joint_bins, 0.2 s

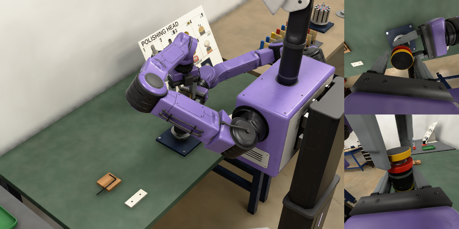R joints 59 45 99 112 143 37 -100, 391 69 146, -15 98 -8, 99 15 0, 55. L joints 126 34 71 117 89 95 20, 391 69 202, 0 0 -100, -45 -89 0, 68. Torso joints 717. Base. Camera -400 1154 1215, 47 -61 -63, -79 -62 1

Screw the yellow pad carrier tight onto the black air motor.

128 128 128 128 128 128 128 110 128 128 128 128 128 128 175 183 128 128 128 128
